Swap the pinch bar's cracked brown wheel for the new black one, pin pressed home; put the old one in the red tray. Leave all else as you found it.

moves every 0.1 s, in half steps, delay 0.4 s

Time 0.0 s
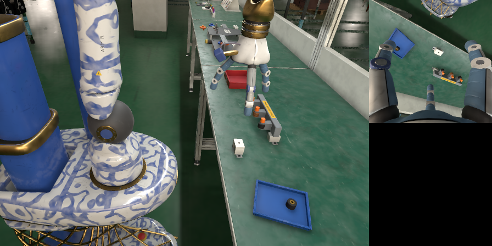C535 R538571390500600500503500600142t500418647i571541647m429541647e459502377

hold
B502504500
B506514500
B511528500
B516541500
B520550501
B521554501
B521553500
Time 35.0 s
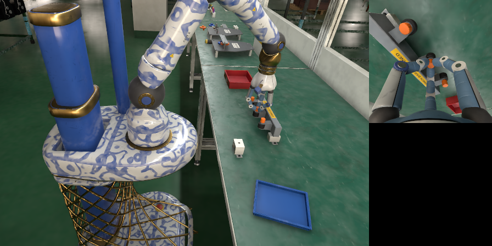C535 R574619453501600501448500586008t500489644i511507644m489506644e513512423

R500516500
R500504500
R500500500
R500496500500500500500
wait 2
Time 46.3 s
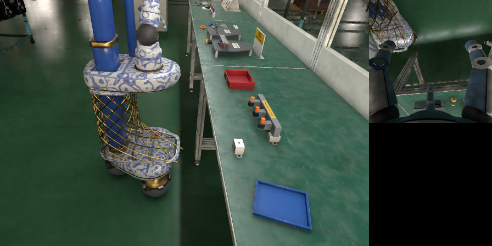C535 R448607684500600500561500579142t500418646i571541646m429541647e462513611

B496523500
R500498498 B497521500
B497519500
B498517500
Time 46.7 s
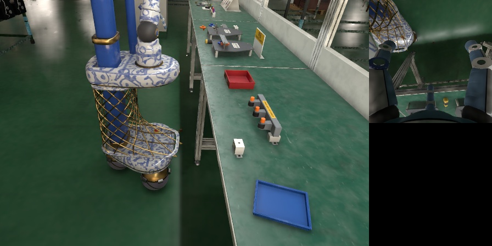C535 R447607697500600500561500579142t500418646i571541646m429541647e461513624

B498515499
B498512499
B498510500
B499507500
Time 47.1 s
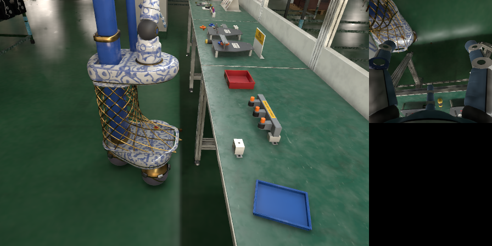C535 R446607707500600499561500579142t500418646i571541646m429541647e459513633

B499505500
hold
hold
hold
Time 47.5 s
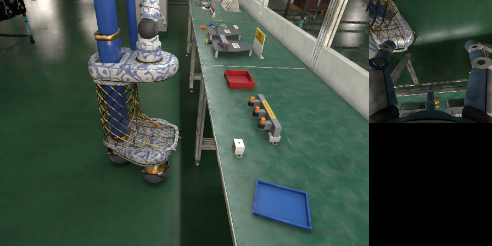C535 R445607712500600499561500579142t500418646i571541646m429541647e459513639

hold
hold
hold
R500504500
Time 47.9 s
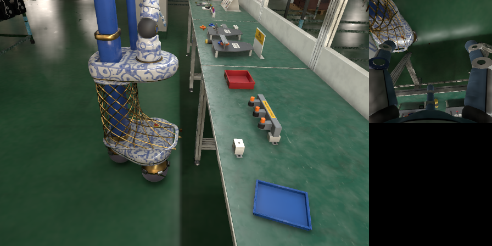C535 R445607714500600499561500579142t500418646i571541646m429541647e459513640

R500512500e500512500
R500520500e500522498
R500526498e500528498
R500530500e500534498
R500538500e500540500
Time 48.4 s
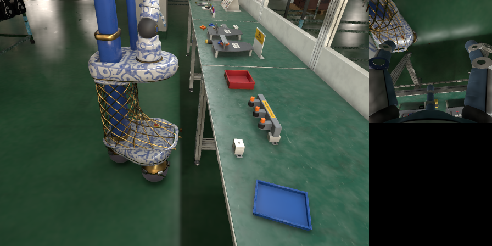C535 R445607714500600500561500579142t500418646i571541646m429541647e459513640

R500546500e500542502
R500552500e500542504
R500548500e500542502
R500542500e500542500
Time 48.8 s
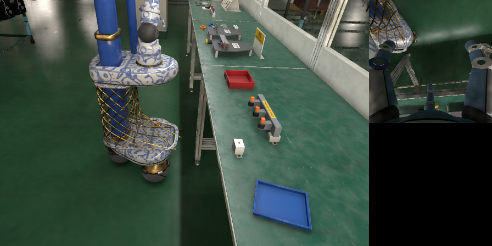C535 R445614714500600500561500579142t500418646i571541646m429541647e459519640

R500540498e500540498
R500542498e500540500
R502538500e500540500
R502538500e500540500
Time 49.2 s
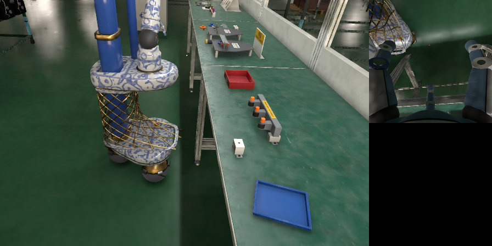C535 R445624714500600499561500579142t500418646i571541646m429541647e459529641

R500538500e500540500
R500538500e500540500
R500540500e500540500
R500540500e500542500
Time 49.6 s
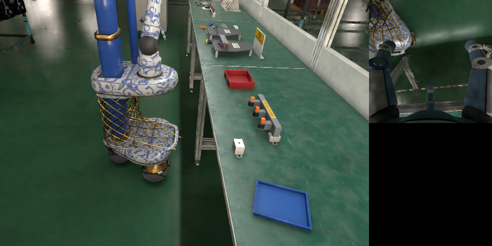C535 R445633713500600500561500579142t500418646i571541646m429541647e459537641

R500538500e500542500
R500542500e500542500
R500542500e500540500
R500540500e500540500
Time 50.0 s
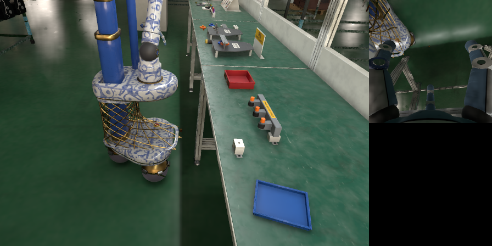C535 R445642713500600499561500579142t500418646i571541646m429541647e459546641

R500538498e500540498
R500538500e500540498
R500540500e500542500
R500542500e500542500
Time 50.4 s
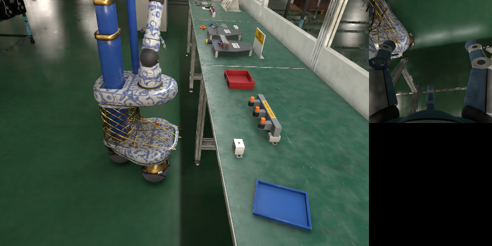C535 R445651714500600500561500579142t500418646i571541646m429541647e459555641

R500542500e500542500
R500540500e500542500
R500540500e500542500
R500540498e500542500
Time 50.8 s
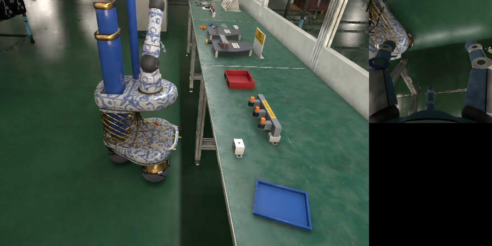C535 R445660714500600500561500579142t500418646i571541646m429541647e459564641

R500542498e500542500
R500544500e500542500
R500542500e500542500
R500540500e500542500
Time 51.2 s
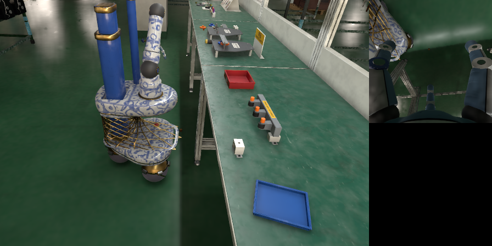C535 R445669714500600500561500579142t500418646i571541646m429541647e459573641

R500540500e500542500
R500540500e500542500
R500540500e500542500
R500542500e500542500
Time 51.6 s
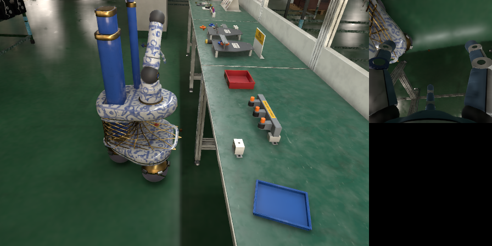C535 R445678713500600500561500579142t500418646i571541646m429541647e459582641

R500538500e500542500
R500532500e500540496
R500524500e500534496
R500518500e500522498
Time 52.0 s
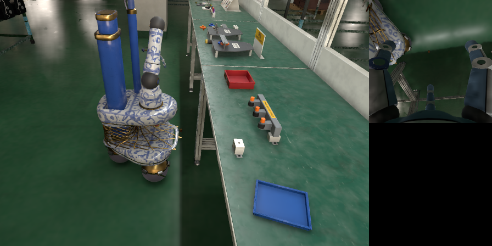C535 R445687714500600500561500579142t500418646i571541646m429541647e459591641

R500510500e500510500
hold
hold
R506510497t500503500i498499500m502499500
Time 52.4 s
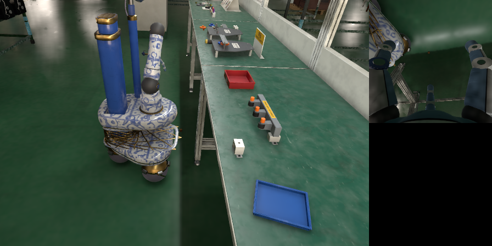C535 R445693713500600500561500579142t500418646i571541646m429541647e459600640

R512524497t500509500i493496500m507496500
R522546495t500513500i489494500m510494500
R532564494t500511500i490494500m510495499
R539580491t500508500i490494500m509495499
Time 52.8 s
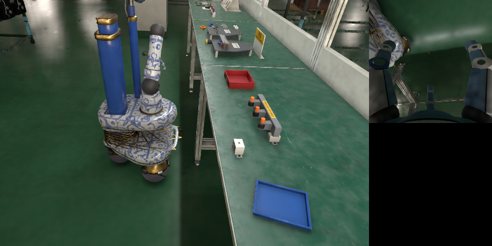C535 R445694713500600500561500579142t500418646i571541646m429541647e459601640

R545590490t500505500i490494500m510495500
R547596490t500505500i490494500m511494500
R547594488t500505500i490494500m511494500
R547596488t500507500i490494500m510494500
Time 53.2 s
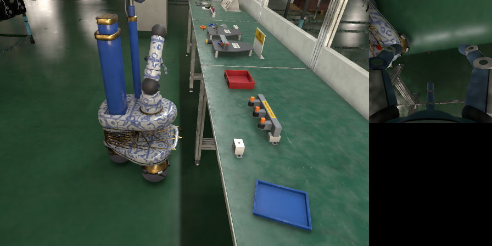C535 R451705712500600499561500579121t500432646i559534647m440535647e461602643

R545594490t500508500i489494500m510494500
R545594490t500509500i490494500m510494500
R547594488t500509500i490494500m510494500
R547596488t500509500i490494500m510494500
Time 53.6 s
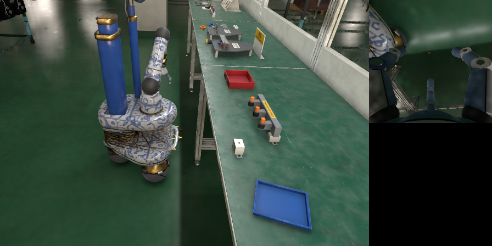C535 R461726710500600499561501579098t500438646i547527647m453528646e466608650

R545594490t500509500i489494500m510494500
R547594490t500512500i489494500m510494500
R547594488t500512500i495498500m509494500
R545594488t500512500i495497500m504497500
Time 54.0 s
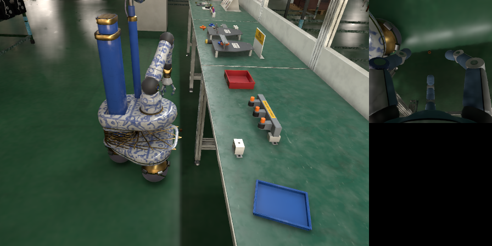C535 R471747708500600499561501579073t500449646i536520647m464521647e472618658

R547594488t500512500i497498500m504498500
R547594490t500503499i495497498m505497498
R547594490t500511496i483490493m517490493
R545594490t500504500i499500500m500500501
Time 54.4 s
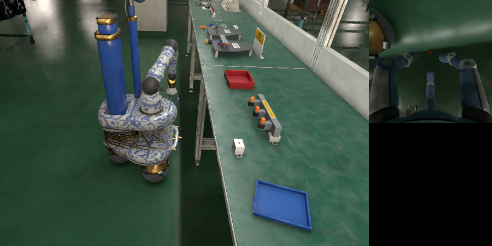C535 R481767705500600499561501579047t500463647i525515647m475514647e479632666

R543594489t500508498i492496497m507496497
R541594489t500497502i508505503m492505503
R537592491t500498502
R532586494
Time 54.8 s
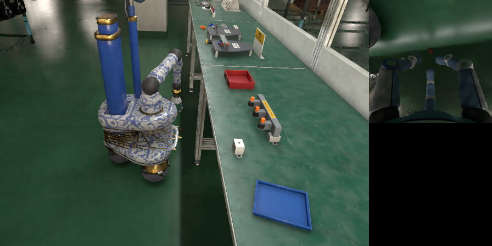C535 R491788703499600499561501579024t500474644i515509643m485508643e487649671

R524572495
R516562496
R508550497
R502534500502500498500
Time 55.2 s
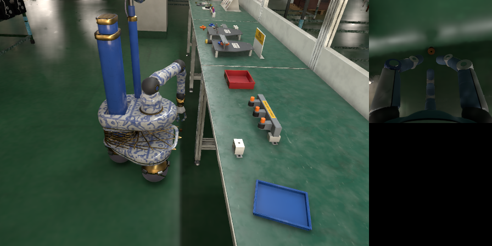C535 R499808701499600499561501579032t500474646i520512646m480512646e493669672

R500520500
R500508500502500500500
R500502500
hold
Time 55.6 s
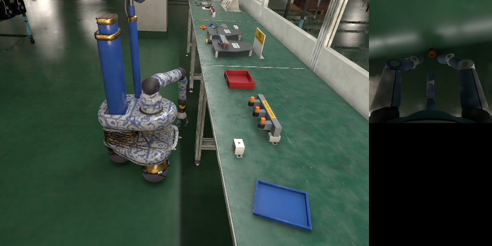C535 R502821700500600499561501579035t500474647i522513646m478513646e495683670

hold
hold
R500508502
R500516504
R500526504
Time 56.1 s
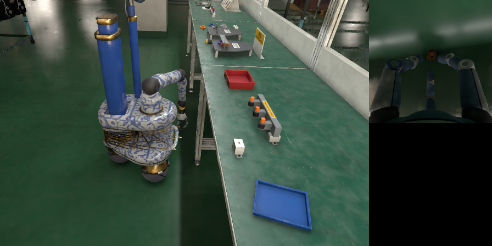C535 R502823700500600500561500579035t500474647i522513646m478513646e495686670

R500532502
R500532502
R500528500
R500520500
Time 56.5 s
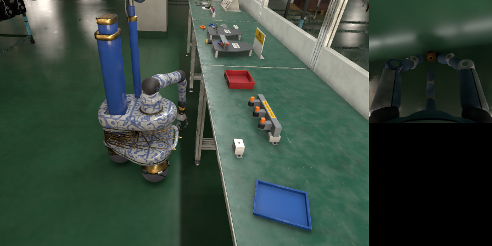C535 R502825701500600500561500579035t500474647i522513646m478513646e494688670

R500512500t500504499i499499500m502499500
R502506500t500506499i497498500m504498500
R500504500t500506500
Ri497498500m504498500
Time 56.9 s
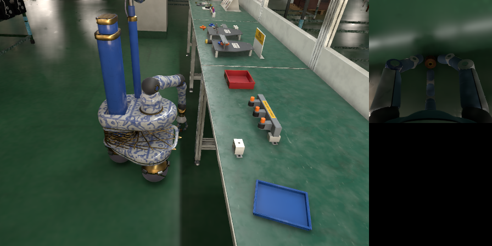C535 R502832701500600500561500579035t500474647i522513646m478513646e494695668

Ri497498500m503498500
Rt500503499i497498499m503498499
Rt500509496i490494495m510494495
Rt500514493i483490491m517490491
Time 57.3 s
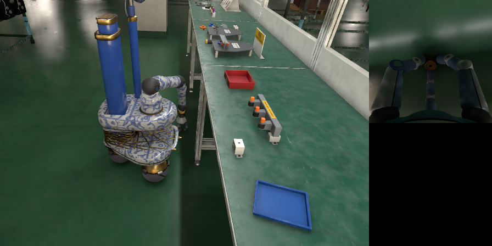C535 R502833702500600500561500579027t500480647i520512646m481511646e493697668

Rt500514493i483490490m518490490
Ri483490490
Ri482490490
Rt500514493m518490490
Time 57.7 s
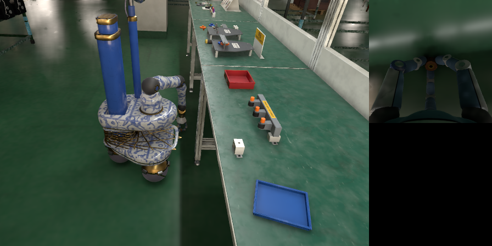C535 R502833702500600500561500579022t500482646i517510646m484510646e493697668

hold
Ri481490490m518490489
R500498500t500515493i480490489m519490489
R500492500
R500482500
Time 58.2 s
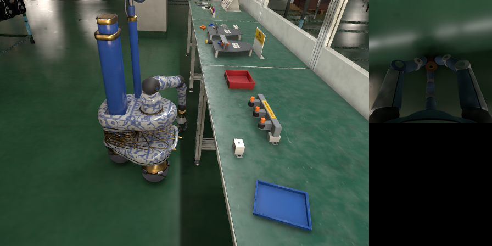C535 R502833702500600500561500579020t500483645i517509645m485509645e493697668

R500470500
R500456500
R498436500
R494414499
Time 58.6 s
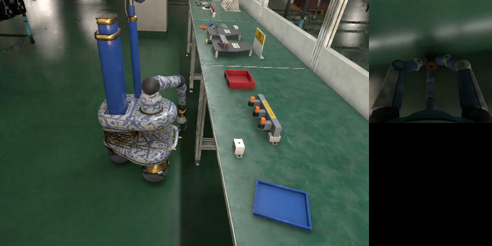C535 R502832701500600500561500579019t500484646i517510645m485509645e493697668

R490402497
R485394496
R483390496e495394495
R483392494e496400486
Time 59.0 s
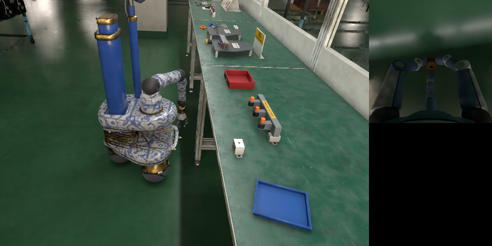C535 R502821701500600501561499579019t500484646i517510645m485509645e494686670

R481392494e492400481
R479392495e489402475
R479392495
R481392492t500514493m520491489
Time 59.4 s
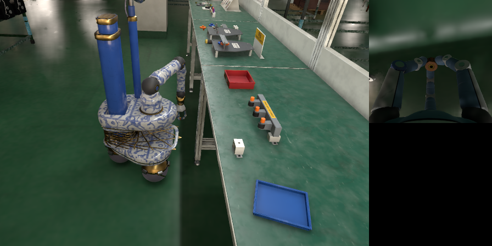C535 R499801700500600501561499579019t500484646i517510645m485509645e493663671

R479390493
R481392490
R483392490
R482392488
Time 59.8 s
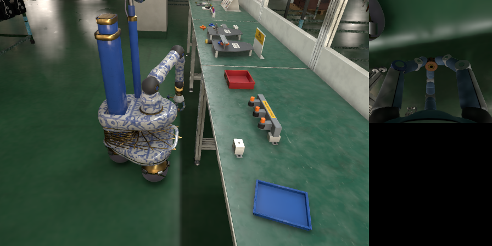C535 R494775699501600501561499579019t500484646i517510645m485509645e490641666

R482392486
R484392484
R486390484
R486392482
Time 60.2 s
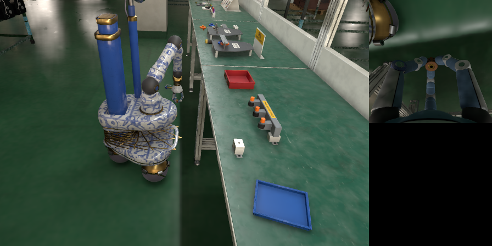C535 R490752696501600501561499579019t500484646i517510645m485509645e486622656

R487394479
R489392479
R489392477
R489392475
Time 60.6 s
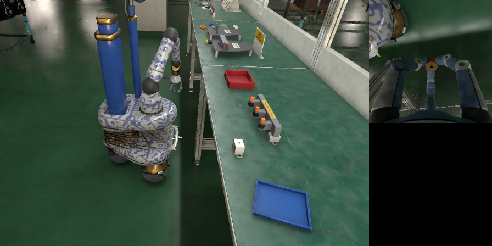C535 R487729693501600501561499579019t500484646i517510645m485509645e480607641

R491394475
R491394475i479491488m520490488
R491392473
R493394473
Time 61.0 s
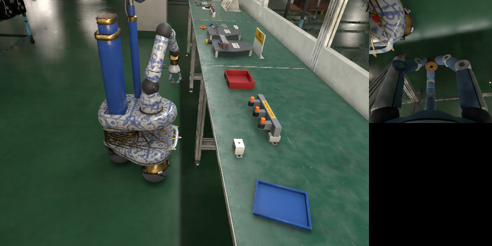C535 R484706687501600501561499579019t500484646i517510645m485509645e470596626

R493402477
R493412479
R494428483
R496444486
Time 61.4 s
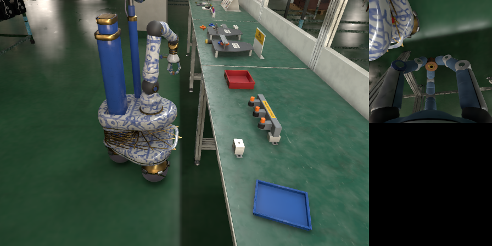C535 R482683682501600501561499579019t500484646i516510645m485509645e458591612

R497462490
R499478494
R500490498
hold
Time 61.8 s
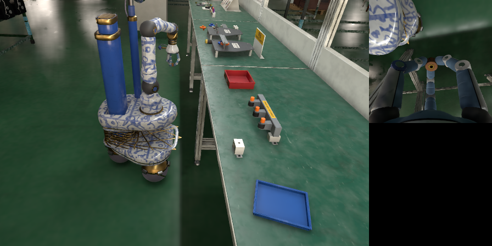C535 R480666677500600501561499579019t500484646i516510645m485509645e450589604

hold
hold
R500496500
R500490500i480489488m521491488e500492500
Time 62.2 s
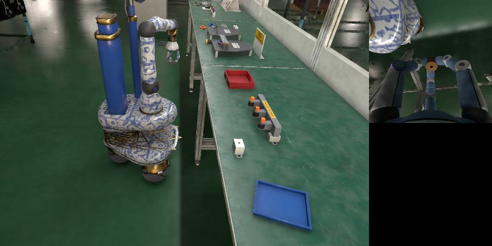C535 R480662676500600500561500579019t500484646i516510645m485509645e448589602

R500480500e500480500
R500468500e500468500
R500460500e500460500
R500452500e500458500
R500446500e500458498
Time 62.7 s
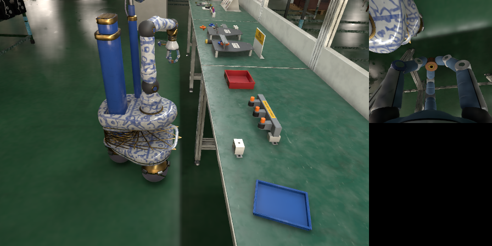C535 R480661676500600500561500579019t500484646i517510645m485509645e448589603

R500452500e500458500
R500456500e500458500
R500460500i479491488m520490488e500458500
R500460500e500458500
